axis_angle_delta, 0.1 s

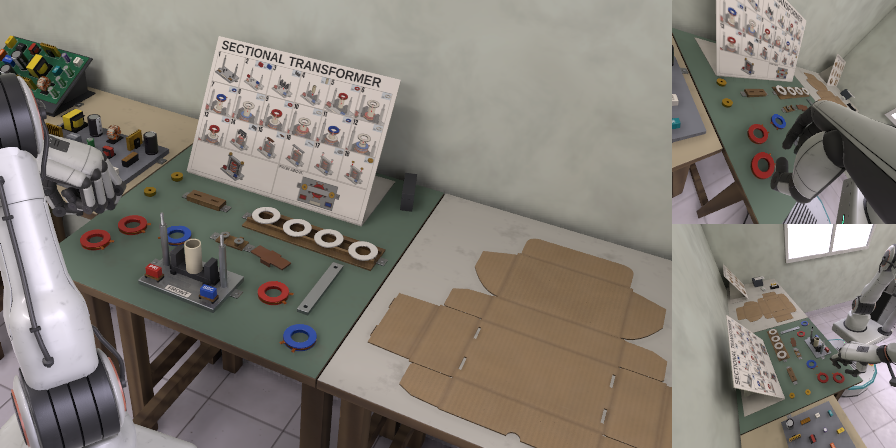R 496 278 70, 4 -10 -99, 44 -89 11, 7, tips 24 46 155, 25 87 156, 9 61 105, -14 57 94, -31 56 85. Base. Camera -444 -493 899, 77 24 -58, 33 -94 5

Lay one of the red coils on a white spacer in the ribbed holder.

position: -0.5 1.9 -3.0; rotation: 0.05 -0.07 1.00 5.0; gripper: 0.6; thumb: 0.0 0.0 0.0; index: 0.0 0.0 0.0; middle: 0.0 0.0 0.0; little: 0.0 0.0 0.0
